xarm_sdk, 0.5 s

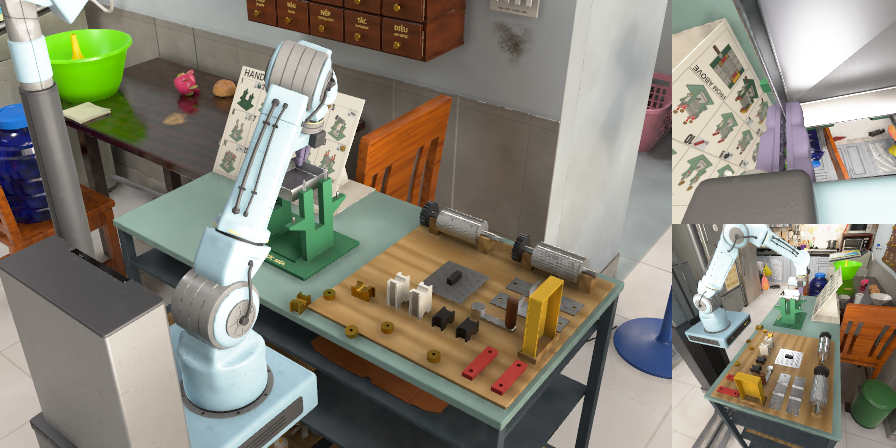R 553 259 195, -1 27 -96, -100 2 1, 2. Base. Camera -564 -817 955, 64 56 -52, 65 -76 -3
arm.set_servo_cartesian([552.7, 258.7, 195.3, 179.4, 15.4, -91.1])
arm.set_gripper_position(28)
base.move(0.0, 0.0, 0.0)

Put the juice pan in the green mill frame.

arm.set_servo_cartesian([551.9, 258.9, 155.1, 179.4, 15.5, -91.1])
arm.set_gripper_position(0)
